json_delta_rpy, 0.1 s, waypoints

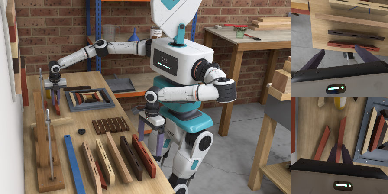R 545 -556 46, -4 -17 -98, -97 24 0, 19. L 400 250 138, 0 0 -100, 0 -100 0, 128. Base. Camera 1167 1235 957, -54 -73 -42, -82 57 6

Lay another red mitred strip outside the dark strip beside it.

{"right": {"position": {"x": -50.0, "y": -1.8, "z": 50.0}, "rotation": {"roll": 0.0, "pitch": -0.1, "yaw": 0.0}, "grip": 0.00}, "left": {"position": {"x": 0.3, "y": 0.3, "z": -0.6}}, "base": {"forward": 0.0, "left": 0.1, "turn_left": 0.0}}
